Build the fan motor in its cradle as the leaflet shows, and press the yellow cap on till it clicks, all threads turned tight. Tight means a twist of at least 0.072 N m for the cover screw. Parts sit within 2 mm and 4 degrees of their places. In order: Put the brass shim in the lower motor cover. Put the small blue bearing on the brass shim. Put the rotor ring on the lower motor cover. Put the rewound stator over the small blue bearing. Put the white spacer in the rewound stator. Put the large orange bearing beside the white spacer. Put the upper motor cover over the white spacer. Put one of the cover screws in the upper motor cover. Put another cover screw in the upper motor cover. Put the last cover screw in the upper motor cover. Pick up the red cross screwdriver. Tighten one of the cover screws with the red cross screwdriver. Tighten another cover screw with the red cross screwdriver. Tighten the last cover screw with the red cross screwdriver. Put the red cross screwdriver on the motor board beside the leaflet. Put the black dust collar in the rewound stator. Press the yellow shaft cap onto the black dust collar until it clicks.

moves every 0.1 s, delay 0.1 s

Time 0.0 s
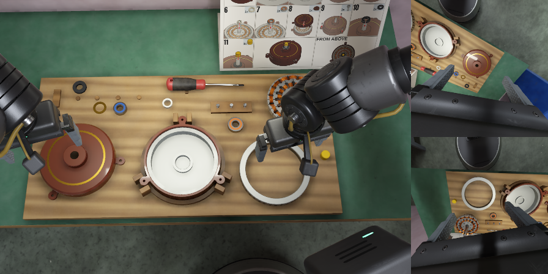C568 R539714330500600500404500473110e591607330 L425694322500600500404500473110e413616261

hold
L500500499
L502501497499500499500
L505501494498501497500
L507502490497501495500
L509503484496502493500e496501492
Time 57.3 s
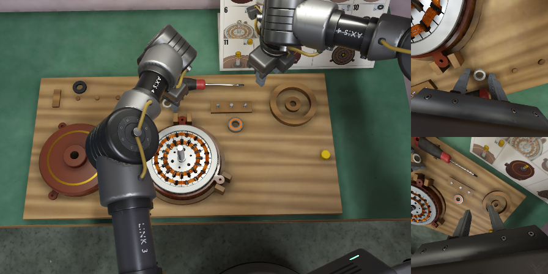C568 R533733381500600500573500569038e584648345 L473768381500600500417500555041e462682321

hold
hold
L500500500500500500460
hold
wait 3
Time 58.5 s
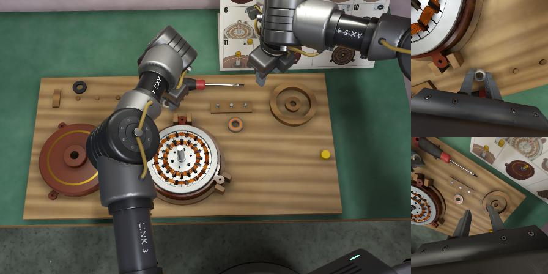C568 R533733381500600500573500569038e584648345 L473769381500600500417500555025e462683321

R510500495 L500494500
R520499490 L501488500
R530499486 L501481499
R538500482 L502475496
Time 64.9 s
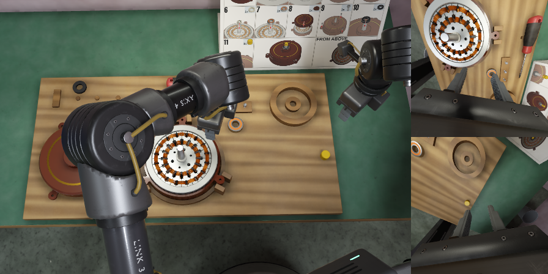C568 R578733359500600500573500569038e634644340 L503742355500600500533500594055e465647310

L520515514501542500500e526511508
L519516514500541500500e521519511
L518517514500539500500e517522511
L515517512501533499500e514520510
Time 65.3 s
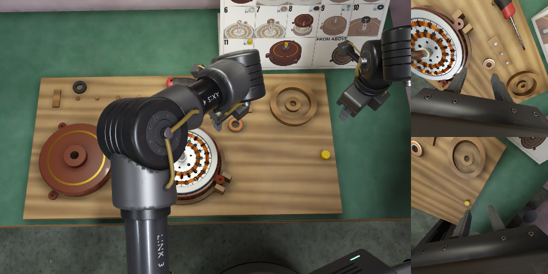C568 R578733359500600500573500569038e634644340 L511748361500600499580500560055e476652314

L511517509501524500500e510519508
L507515505500515500500e506518507
L504511502500507500500e502514505
L501507501e498508503
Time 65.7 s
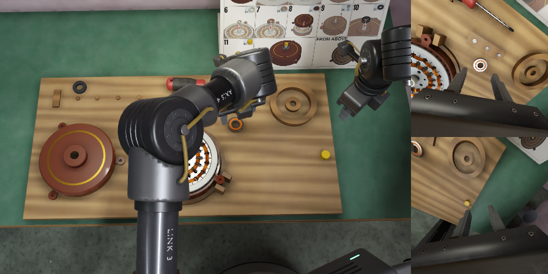C568 R578733359500600500573500569038e634644340 L516755365500600499596500527055e481660318

Le498505502
L500500500500500500500
hold
hold
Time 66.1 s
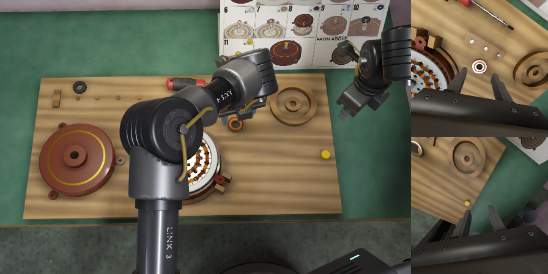C568 R578733359500600499573500569038e634644340 L517757365500600500597500526055e481663319

hold
L499505500
L499510500
L499517501
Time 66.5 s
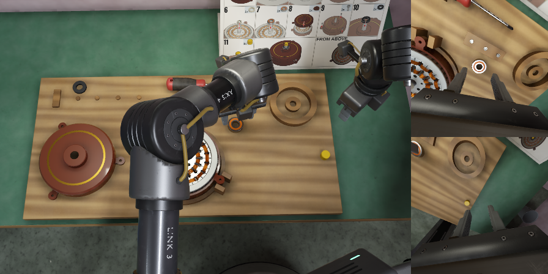C568 R578733359500600499573500569038e634644340 L517757365500600500597500525055e481663319

L500521501
L500522501
L499518500e496519505
L499512500e497515504
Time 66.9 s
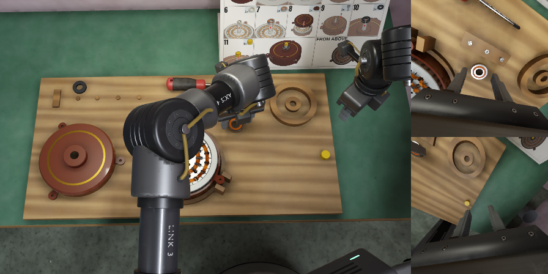C568 R578733359500600499573500569038e634644340 L517765366500600499597500526055e481669321

L500506500
L500502500
hold
hold
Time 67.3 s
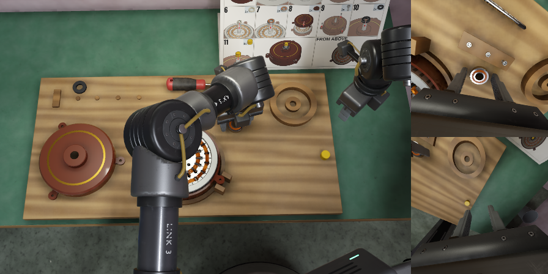C568 R578733359500600500573500569038e634644340 L516768366500600499597500526055e480673322

hold
L500500500500500500460
L500500500500500500460
L500500499500500500460
L500500499500500500460
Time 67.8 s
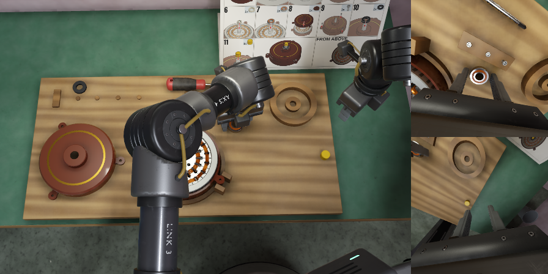C568 R578733359500600499573500569038e634644340 L516769366500600500597500526042e480673322

L500499500500500500490
L500497500500500500490
L500493500500500500490
L499485499
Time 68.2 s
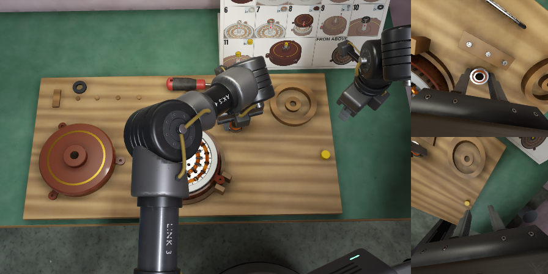C568 R578733359500600499573500569038e634644340 L516768366500600499597500526039e480672321

L496478497
L490470492
L484465487
L476461481
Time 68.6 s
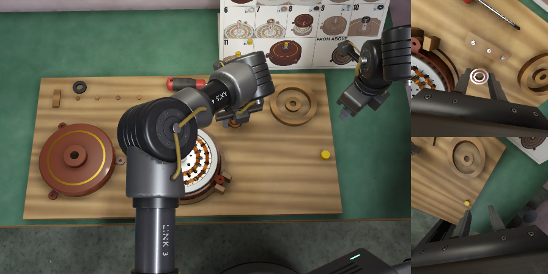C568 R578733360500600499573500569038e634644340 L515760365500600500597500526039e477666320

L469460476
L465461473
L463465472e459468475
L461472470
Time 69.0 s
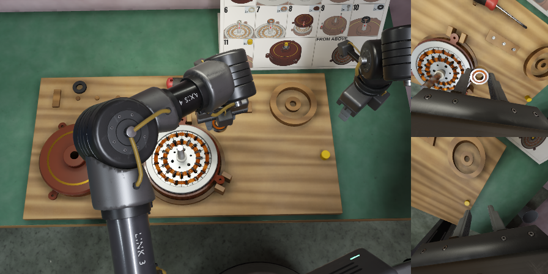C568 R578733359500600499573500569038e634644340 L504745356500600500597500526039e462654313

L461480469
L465490472
L471498477
L481503485
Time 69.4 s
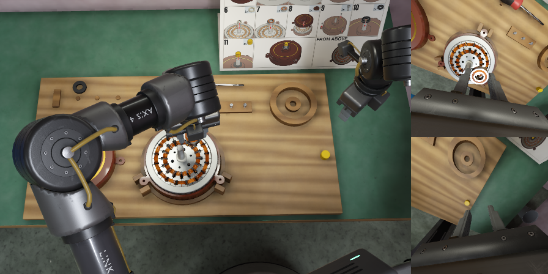C568 R578733359500600499573500569038e634644340 L488736344500600500597500526039e446645303

L490504492
hold
hold
L500500500
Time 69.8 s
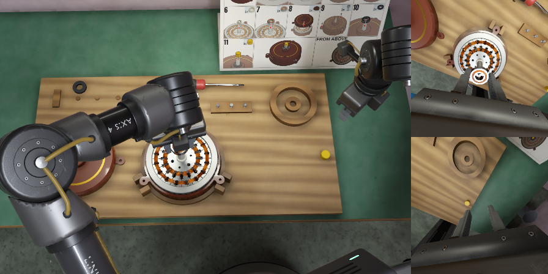C568 R578733359500600499573500569038e634644340 L483737340500600499597500526039e440646300

hold
hold
L500501500
L500503501
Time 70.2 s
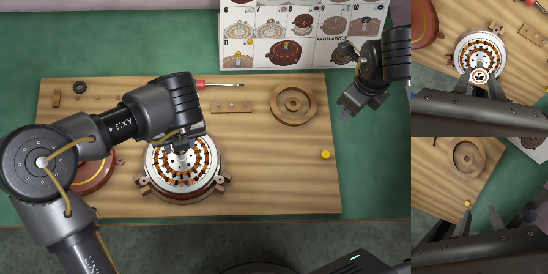C568 R578733359500600500573500569038e634644340 L483737340500600499597500526039e440646300

L500507501
L500511501
L500516500
L499519500
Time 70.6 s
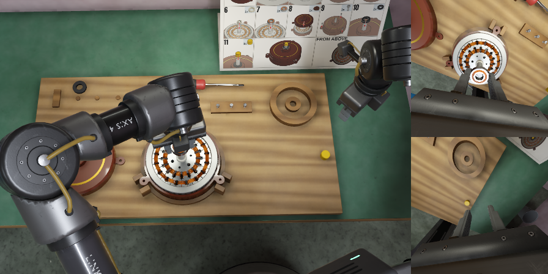C568 R578733359500600500573500569038e634644340 L483739340500600499597500526039e440648301

L499522500
L500523500
L500520499e500511506
L500515500e501507504
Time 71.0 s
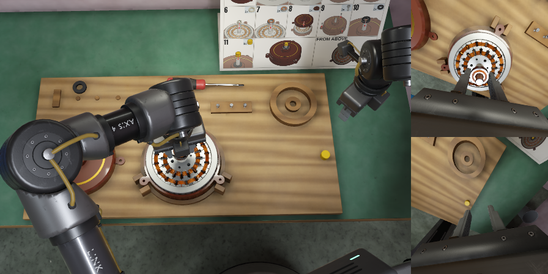C568 R578733359500600500573500569038e634644340 L483749340500600499597500526039e439653305

L500510500
L500506500
L500502500
hold
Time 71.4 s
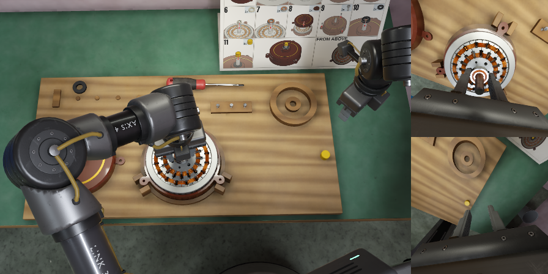C568 R578733359500600499573500569038e634644340 L483753340500600499597500526039e440656306

hold
L500501500500500500511
hold
hold
hold
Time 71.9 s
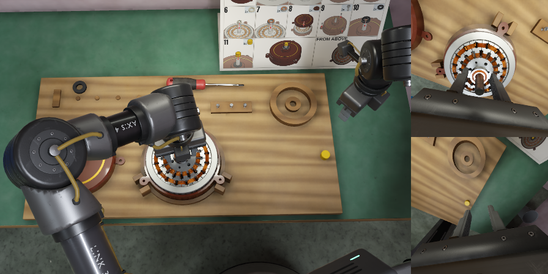C568 R578733359500600500573500569038e634644340 L483754340500600500597500526050e440656306

R497501501500499500485 L500497499
R492503502 L500493499
R483506505500497500500 L500485500
R472510509500496500500 L499477500
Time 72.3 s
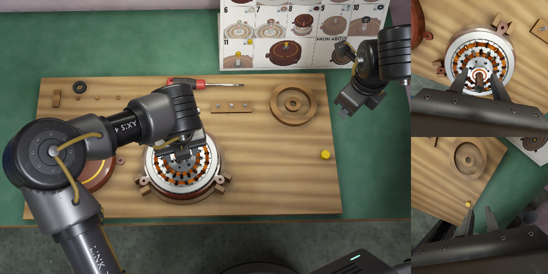C568 R576734360500600499572500570023e633644341 L483752340500600500597500525050e440655306

R462514513500494500500e460505513 L496470500500501500500
R454517516500493500500 L491467500500502500500
R449518517500492500500 L480472501500505500523
R447519517501492500500 L467481501500508500500
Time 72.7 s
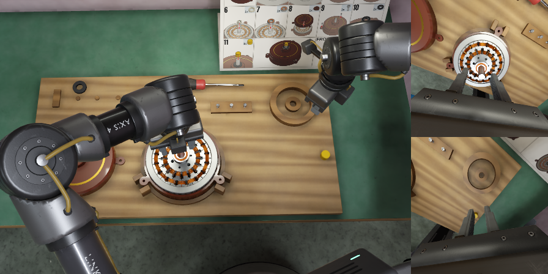C568 R560740366500600499566501575023e618647346 L481740340500600500597500524050e439649301

R447519518501491500500 L455491501500511500500e477493480
R448519518501491501500 L446499501500513500500e474497479
R450519517500492501500 L442505501500514500500
R452520516500493500500 L441508502500515500500e470512483
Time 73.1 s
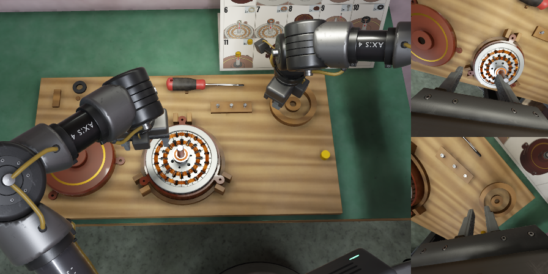C568 R542746372500600499557500582023e595653350 L465737341500600500599500510073e430645293

R460520514501494500500 L441510502500515500500e471517486
R469519511501495501500 L441511501500515500500
R481517507501497501500 L442512501500515501500e478516488
R491512503 L446512501500514501500e481518491
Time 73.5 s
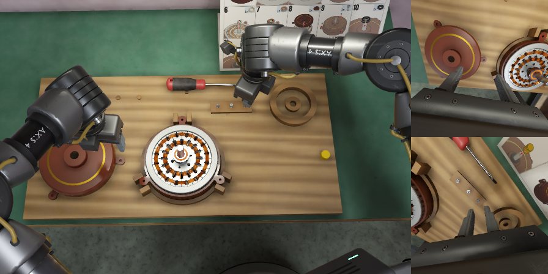C568 R524755378500600499549501587023e577662349 L438741342501600500599499487073e418651287

R498507501 L453513501500512501500
L464515501500509501500
L477514501500506501500
L490511500
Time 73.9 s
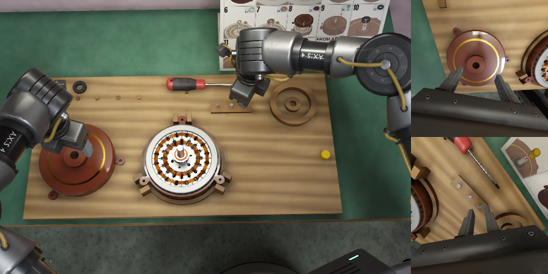C568 R523758378500600500549500587023e574665349 L420747342500600499596500472073e412657284

L498506500e496507500
R501500500
hold
hold
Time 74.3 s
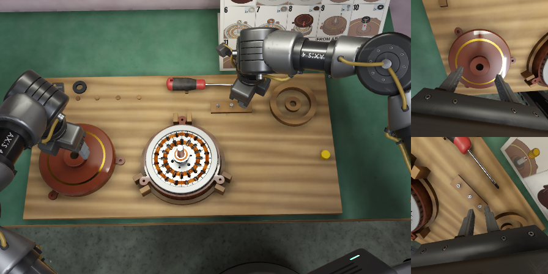C568 R523758378500600500549500587023e574665349 L419749342500600499596500470073e411660284

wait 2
L500505500
L500511500
L500518500
L501521501e495517503
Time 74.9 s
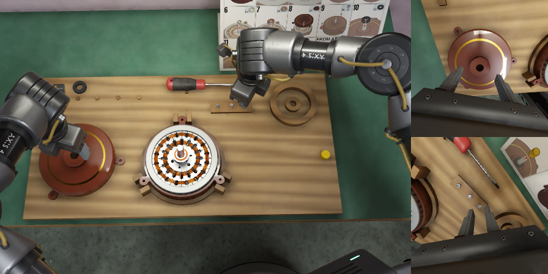C568 R523758378500600500549500587023e574665349 L419751342500600499596500470073e411661285

L501522501e494521503
L500519500
L500513500
L500507500
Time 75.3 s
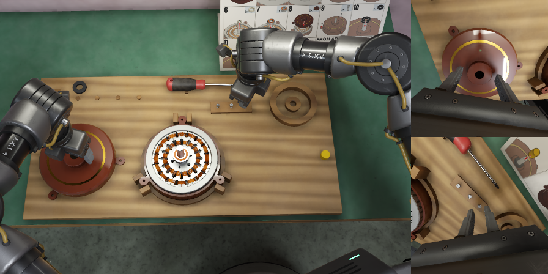C568 R523758378500600500549500587023e574665349 L419760342500600499596500471073e409668286

hold
hold
hold
L500500500500500500460
L500500500500500500460
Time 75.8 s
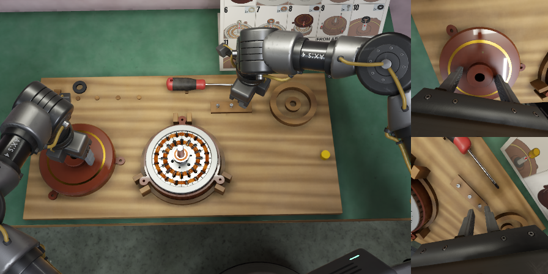C568 R523758378500600500549500587023e574665349 L419762342500600499596500471073e409669286

L501500500500500500460
L501499500500500500460
L500499500500501500460
L500499500500501500490
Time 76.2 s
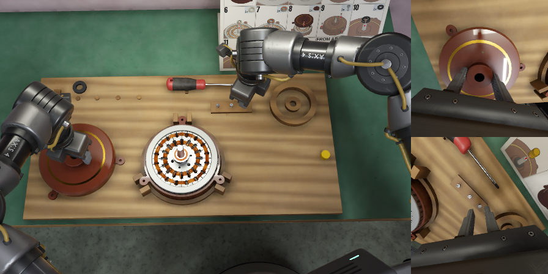C568 R523758378500600500549500587023e574665349 L419762342500600499596500470056e409669287

L500498500500500500490
L501495499500500500490
L502488499500499500500
L504480500500497500500
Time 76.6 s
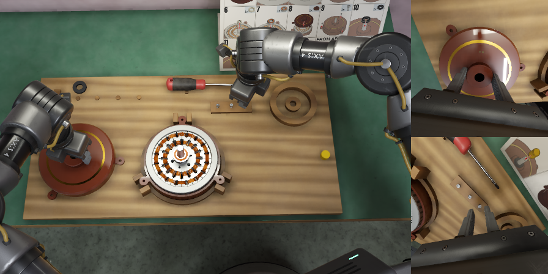C568 R523758378500600500549500587023e574665349 L419761342500600499595500470056e409669286

L509472500501492500500
L516466500501486500500
L524464499500480500500
L531464499500475500500e512477501
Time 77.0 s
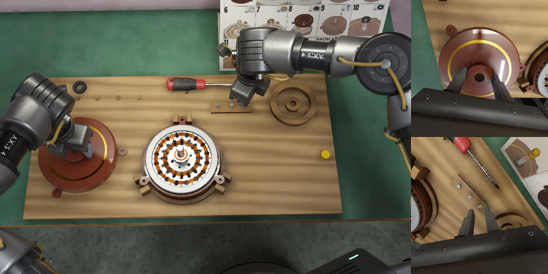C568 R523758378500600500549500587023e574665349 L423750342500600500599500484056e410664285

L536465499500471500500e516472502
L538467498500470500500e519469502
L541469498500469499500e520474504
L542473498500469499500e521477505
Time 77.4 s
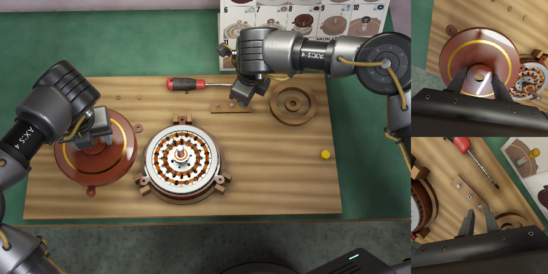C568 R523758378500600500549500587023e574665349 L437737342500600500597500525056e415654285

L544478498500469500500e522479507
L545484498500470500500e521485510
L548489499500469500500e523488512
L549494498500469499500e525489513
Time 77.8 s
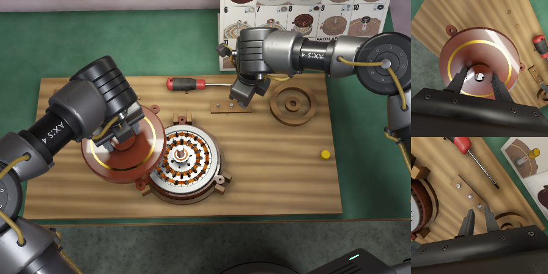C568 R523758378500600500549500587023e574665349 L455729341500600500577500563056e424646288

L549498498500470499500e526493515
L547500498500471500500e524499517
L543502498500474500500e522503517
L535504499500479499500e518504515
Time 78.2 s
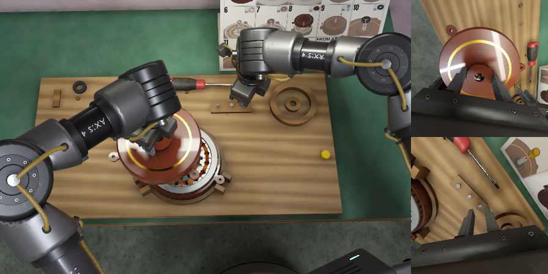C568 R523758378500600500549500587023e574665349 L475729341500600500544500590056e434643294

L523506499500486499500
L512506499500492499500
L504504499
L501501500500499500500
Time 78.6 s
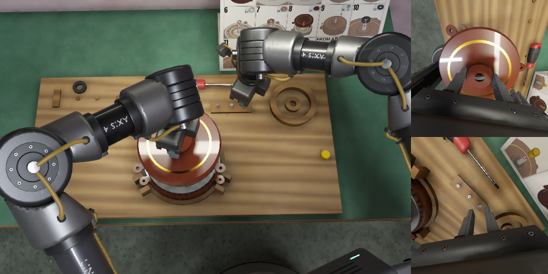C568 R523758378500600500549500587023e574665349 L483731340501600500527500596056e439645299

hold
hold
hold
hold
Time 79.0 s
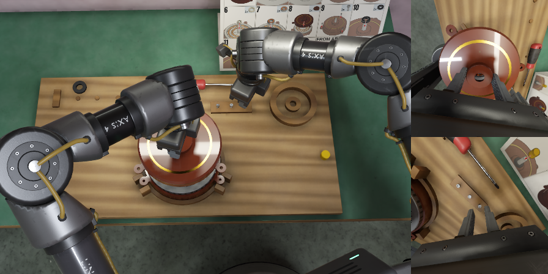C568 R523758378500600500549500587023e574665349 L483732341500600500527500596056e439646299

hold
R500504500 L500499499
R500510501 L500501499
R500515501 L500505499
R500517500 L499509499
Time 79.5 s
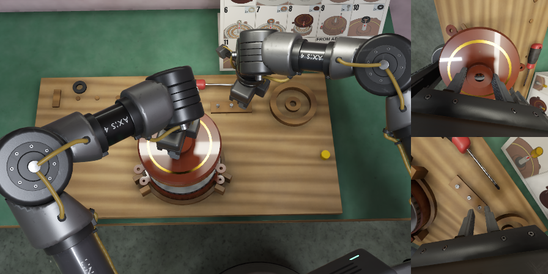C568 R523761379500600500549500587023e574666349 L483732340500600500527500596056e439646299

R500513500 L499513499
R500507500 L500516500
L501519499
L501521499
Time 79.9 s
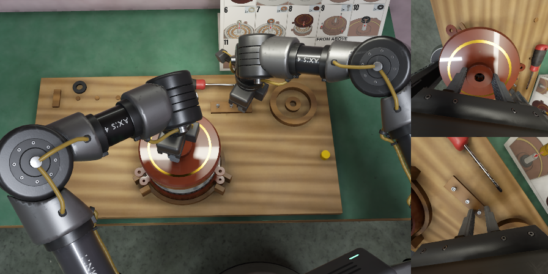C568 R523765379500600499549500587023e573670350 L483739340500600500527500596056e438649301

L500521499
L500521500
L500517500
L500512499
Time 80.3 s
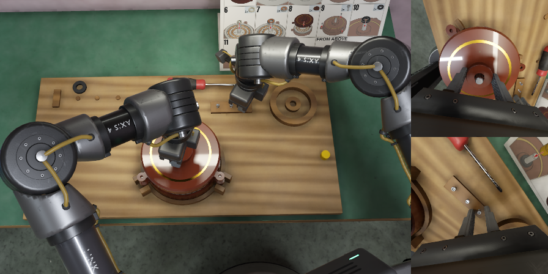C568 R523765379500600500549500587023e573670350 L483748340500600500527500596056e437655304

R501500499 L500508499
L500507499e502503502
L500505500e503501502
L500503500
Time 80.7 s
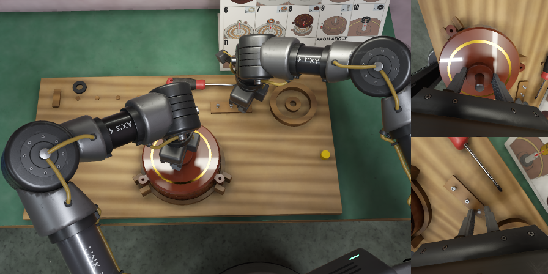C568 R523765379500600500549500587023e573670350 L483752340501600500527500596056e437658306

L500501500
hold
hold
R500499500500499500477 L500500500500500500512
hold
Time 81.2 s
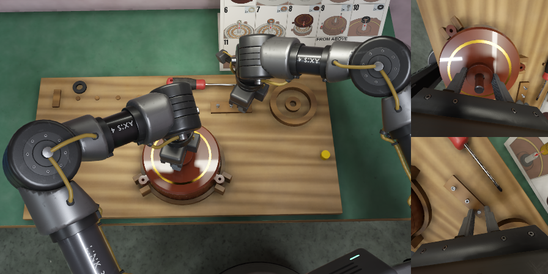C568 R523765379500600500549500587023e573670350 L483753340500600500527500596056e438659306

R500500500500500500500
hold
hold
hold
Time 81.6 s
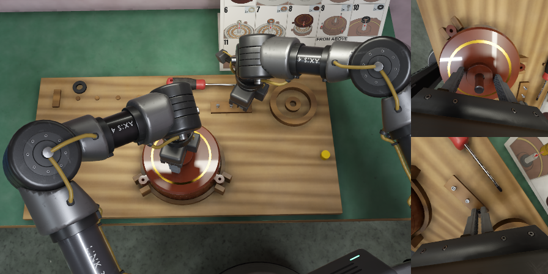C568 R523765379500600500548500587008e573670350 L483753340500600500527500596068e438659306

R500500500
R500497500 L500496499
R500493500 L500491499
R500486499 L500481500
R499481496 L500473500
R497477488 L497468503500499500500
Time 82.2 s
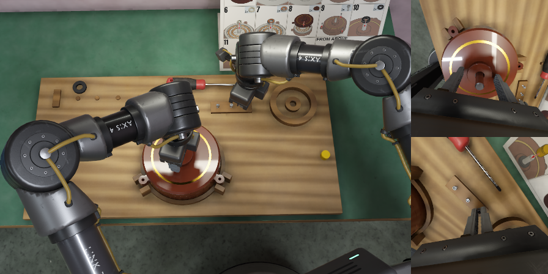C568 R523763379500600500548500587008e573668350 L483749340500600500527500596068e438656305

R493476478 L491468508500496500500
R489478466 L482474517500492500500
R485480457 L473481525500489500500e500492495
R483483450e493481489 L465489533500486500500e502497499
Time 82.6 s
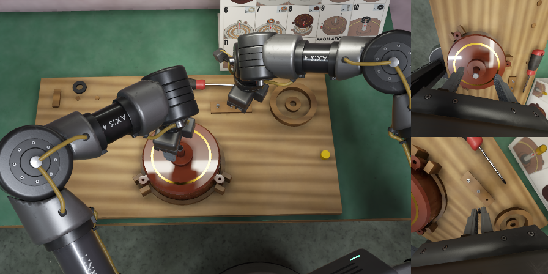C568 R520754371500600500549500587008e574661348 L479737344500600500522500598068e437650301

R482485447 L462493537500485500500
R482488446 L463496536500485500500
R482492446 L468497531500487500500
R483497448 L477498523501490501500
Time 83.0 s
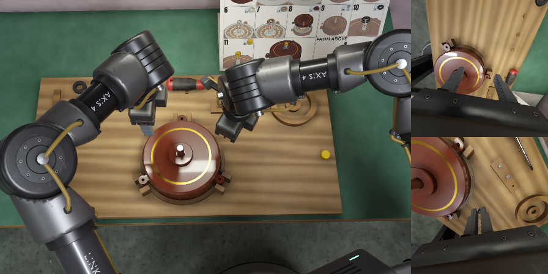C568 R513747350500600500548500587008e571654344 L465733357501600500502500600068e439650302

R485502453 L486498514501494501500
R488507464 L493499506
R492511475
R496512487
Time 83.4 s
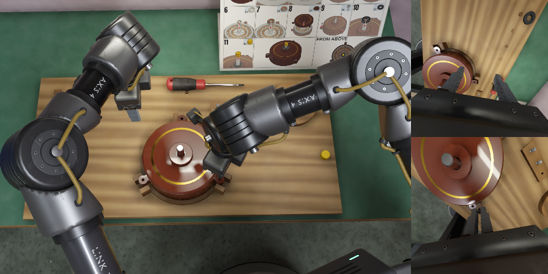C568 R507748331500600500548500587008e564654340 L458733364501600500492500600068e441652305

R499509496
L501500501500499500500
R500502500
L501500500500500500500
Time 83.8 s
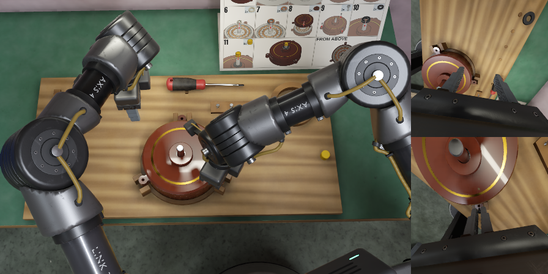C568 R506751328500600499549500587008e562657340 L458733364500600500492500600068e441652305

L500500499
hold
hold
hold
